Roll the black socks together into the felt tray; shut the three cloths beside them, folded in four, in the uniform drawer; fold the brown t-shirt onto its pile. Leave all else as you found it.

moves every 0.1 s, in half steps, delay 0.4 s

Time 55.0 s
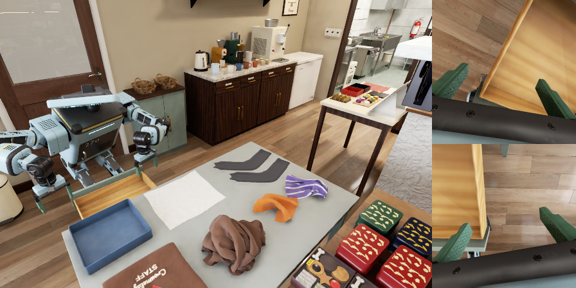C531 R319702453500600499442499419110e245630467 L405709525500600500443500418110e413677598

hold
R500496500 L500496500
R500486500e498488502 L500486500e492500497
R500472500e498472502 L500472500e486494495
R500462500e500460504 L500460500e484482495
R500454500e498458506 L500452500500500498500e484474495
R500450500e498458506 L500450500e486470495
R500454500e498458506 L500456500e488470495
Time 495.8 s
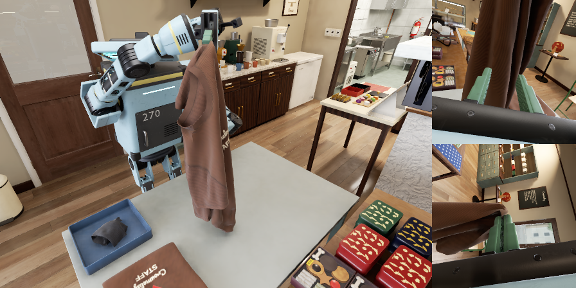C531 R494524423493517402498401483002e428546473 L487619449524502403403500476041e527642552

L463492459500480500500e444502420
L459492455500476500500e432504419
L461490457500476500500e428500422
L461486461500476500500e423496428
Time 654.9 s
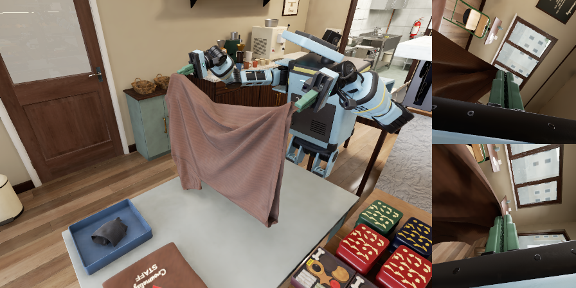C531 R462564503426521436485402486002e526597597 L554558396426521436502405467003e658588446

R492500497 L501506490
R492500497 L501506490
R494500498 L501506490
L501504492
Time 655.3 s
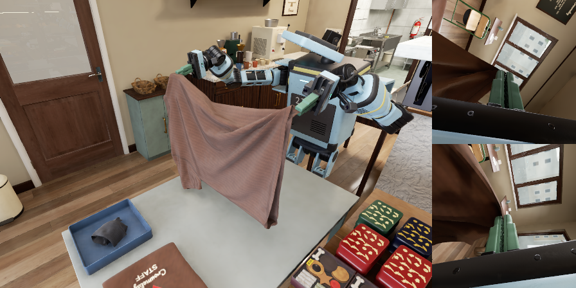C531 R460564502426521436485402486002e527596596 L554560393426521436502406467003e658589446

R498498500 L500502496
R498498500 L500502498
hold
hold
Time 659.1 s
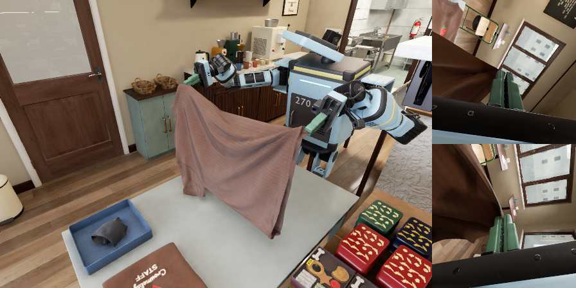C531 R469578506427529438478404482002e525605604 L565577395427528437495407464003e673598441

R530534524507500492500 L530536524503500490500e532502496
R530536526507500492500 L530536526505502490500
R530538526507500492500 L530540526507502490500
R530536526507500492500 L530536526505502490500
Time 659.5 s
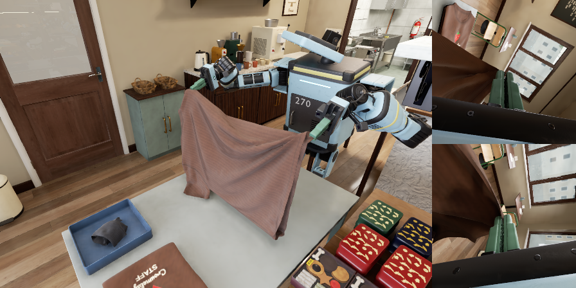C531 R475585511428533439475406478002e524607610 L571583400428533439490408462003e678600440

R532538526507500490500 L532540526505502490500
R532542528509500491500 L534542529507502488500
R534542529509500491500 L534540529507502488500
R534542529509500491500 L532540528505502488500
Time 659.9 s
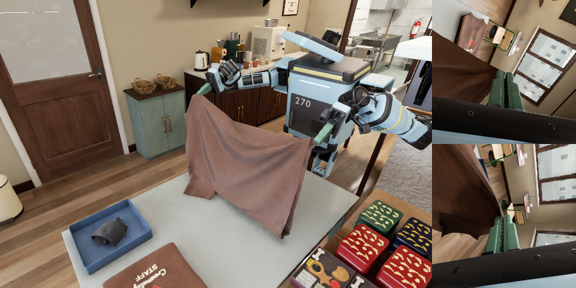C531 R482594517431541441469409473002e524611617 L578592406431541441483411459003e687602440

R534542529509500491500 L534542529505502486500
R532542528509500489500 L534542529507502486500e528498502
R532540528509500489500 L532542528507502488500e528496504
R532540528509500489500 L532540528507502488500
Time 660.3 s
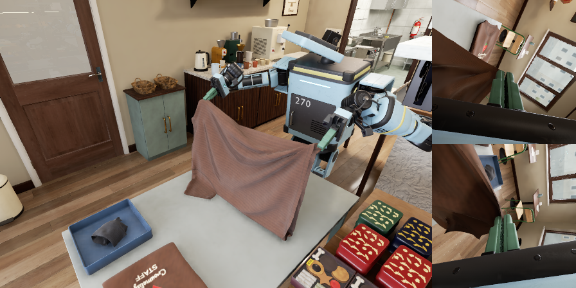C531 R490603523434549444463413468002e525614623 L585601413433549444475414455003e694604440

R534540529509500491500 L534542529507502488500
R536546531511500489500 L536546529507502486500
R536544531511500489500 L536544531507502486500
R536544531511500487500 L536544531509502487500
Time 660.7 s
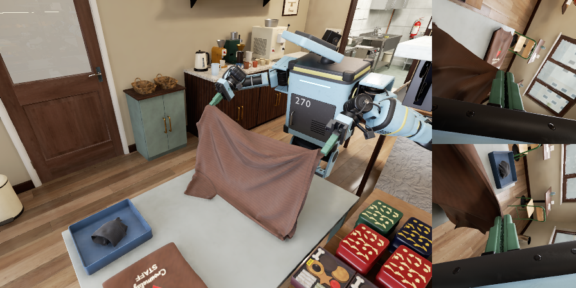C531 R496611529437556446457417464002e525615627 L592610418437556446467418453003e699604441

R536544531511500487500 L536546531509502485500
R534544531511500489500 L534542531509502487500
R532542528511500489500 L532540528509502487500
R530536524509500489500 L530536524507502488500
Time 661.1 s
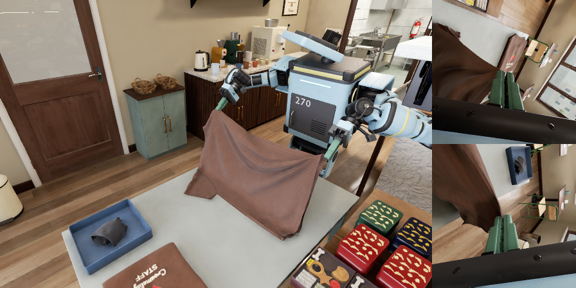C531 R504621536442565451451424458002e527617633 L599619425442565450459424449003e705605442

R526532522507500490500 L526532522505502490500
R521526520507500492500 L521526518505502492500
R517520515506500494500 L517520513505502492500
R510510507 L509510509
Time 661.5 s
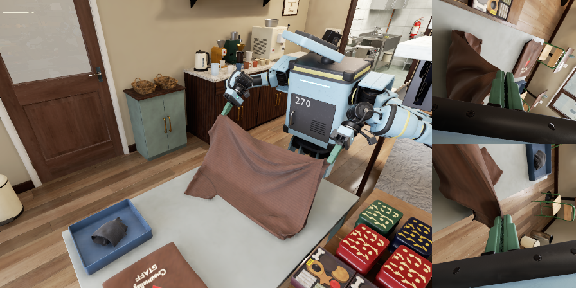C531 R511630542448573456444432452002e528619637 L607629432448573456451432445003e709606443

hold
hold
hold
hold
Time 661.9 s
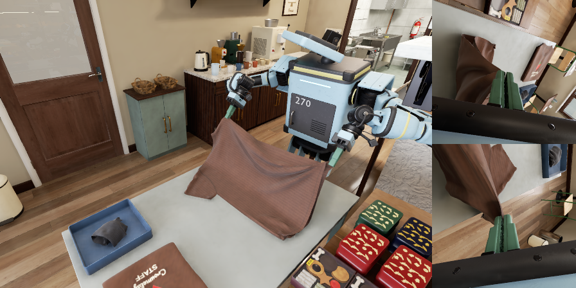C531 R516636546452578460441438449002e529620640 L612635436453578459446438444003e712606444

hold
hold
hold
hold
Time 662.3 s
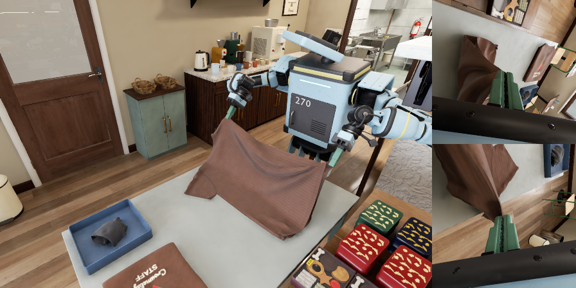C531 R517637547453579460440438449002e529620640 L612635436453579460445438443003e712606444

hold
hold
hold
R500500500500500498500
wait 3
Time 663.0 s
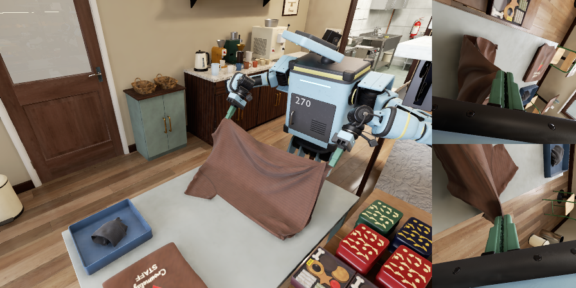C531 R517636546453579460440438449002e529620640 L612635436453579460445438443003e712606444

hold
R507510509502500498500 L510510507502500496500
R517520515504500494500 L517520513504500494500
R524526522507500490500 L525526520507502492500
R530530524509500491500 L528532524509502489500
R532536528511500489500 L532536528509502487500
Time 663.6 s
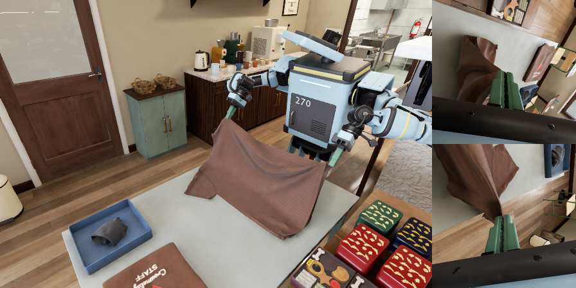C531 R517637547453579460440439449002e529620640 L612635436453579460445439443003e713606444

R534540531511500487500 L536538531509502487500e516494505
R536538531511500487500 L538540531511502487500
R538538531513498487500 L536538531511500487500
R536536531513500487500 L536538531511502487500
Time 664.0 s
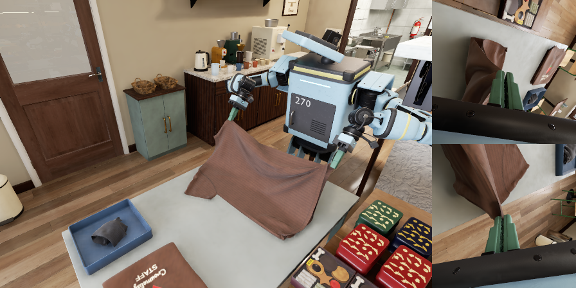C531 R523643551459584465436445446002e530621643 L618642441459584465440446441002e715607445

R534536531511500487500 L534536529511502487500
R532532528511500487500 L532532528509502487500
R532530526511500487500 L532528528509502487500
R532528526511500487500 L532528526511502487500
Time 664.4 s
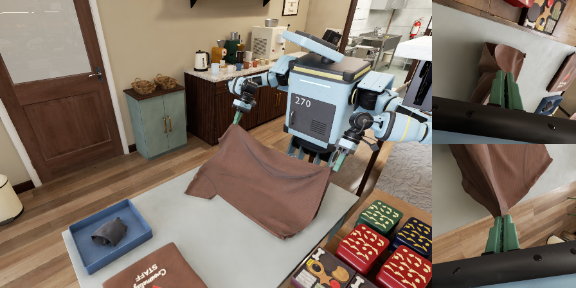C531 R529651557466590471432455442002e531622646 L625649447466589471436455438002e718606446

R532528526511500487500 L532528526511502485500
R530526526511500487500 L532526526511502485500
R530524526511500487500 L530526526511502487500
R530526526511500487500 L530526524511502487500
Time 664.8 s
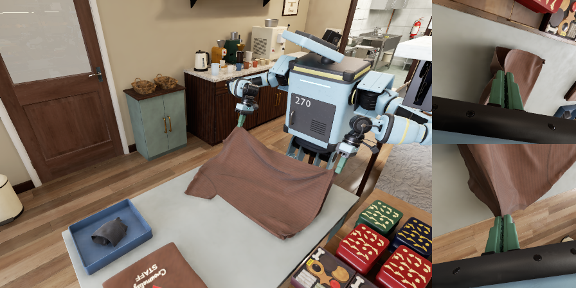C531 R537658564475594479428467439002e533623649 L632657453474594478431467436002e721607447

R528526524511500487500 L528526524511502487500
R526526522511500487500 L526524522511502487500
R524526522511500489500 L522526522511500489500
R523526520511500489500 L521528520509500489500
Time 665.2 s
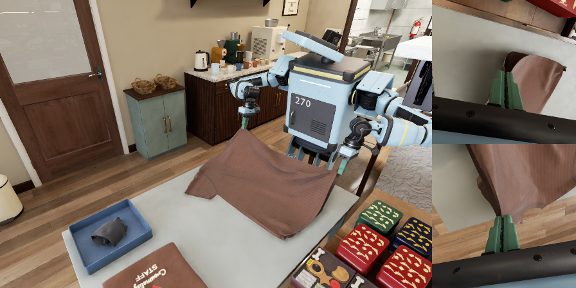C531 R543664570485598487426480436002e534624651 L639663459484598487427480435002e722608447

R521528518509500489500e502502504 L521528518509500489500
R519532515509500491500 L521530518509500491500
R519532517509500491500 L519532517509500491500
R519532517509500491500 L519532515509500491500
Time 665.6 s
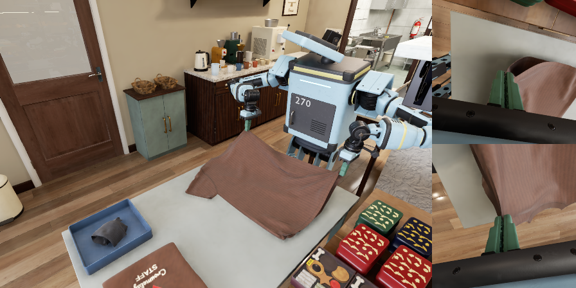C531 R550671575495600496424493435002e535626652 L645670465495600496425493435002e722609448

R517530515509500491500 L517532515509500491500
R515528511507500490500 L515528513507500490500
R513524511507500492500 L513524511507500492500
R511520509504500494500 L509520509504500494500
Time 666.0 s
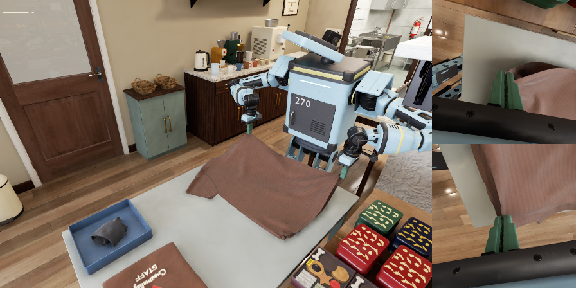C531 R554677578502600502424503435002e536627653 L649676468502600502424502435002e722611448

R510516507504500494500 L508516507502500496500
L506508504502500498500
hold
hold
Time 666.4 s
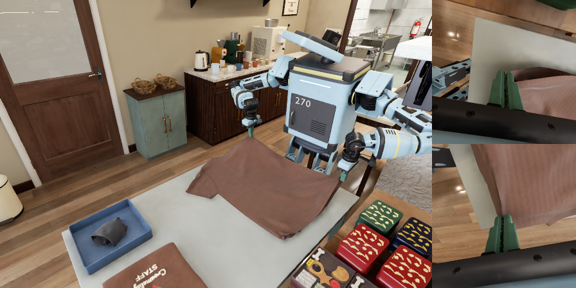C531 R557684582509599508425512435002e537630653 L653683471509599508425512435002e721614448

hold
hold
hold
hold
